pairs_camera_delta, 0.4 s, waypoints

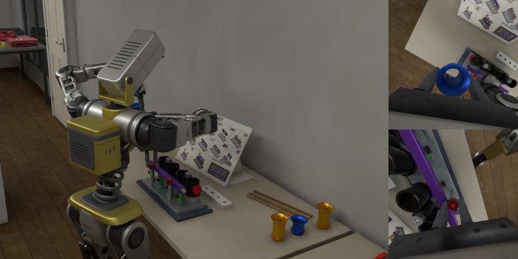R -191 154 1976, -2 95 32, -93 10 -35, 24. L -267 -99 2046, 9 89 45, 76 23 -61, 65. Base. Camera 931, 2 -95 -33

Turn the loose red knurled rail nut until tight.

R: position x=+0 y=+0 z=-1 rotation rx=-0.7 ry=+31.6 rz=+10.9 grip=-24 | L: position x=+0 y=+0 z=+0 grip=-10 | base forward=+0 left=+0 turn_left=+0.0
